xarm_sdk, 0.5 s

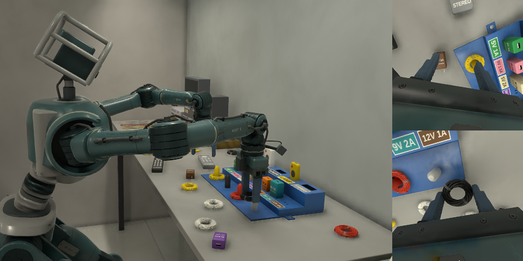R 513 -345 69, 1 0 -100, 0 -100 0, 57. L 514 64 92, 10 13 -99, 79 -61 1, 71. Base. Camera 16 -1301 463, 32 93 -19, 95 -32 2
right.set_servo_cartesian([512.6, -345.1, 68.8, 180.0, -0.3, -0.1])
right.set_gripper_position(438)
left.set_servo_cartesian([514.3, 64.4, 92.2, 179.7, -9.4, 52.1])
left.set_gripper_position(551)
base.move(0.0, 0.0, 0.0)

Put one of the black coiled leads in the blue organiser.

right.set_servo_cartesian([532.9, -219.8, 86.1, 180.2, -0.3, -0.1])
right.set_gripper_position(362)
left.set_servo_cartesian([467.2, 141.2, 105.2, 179.9, 10.3, 59.7])
base.move(0.0, -0.2, 0.0)
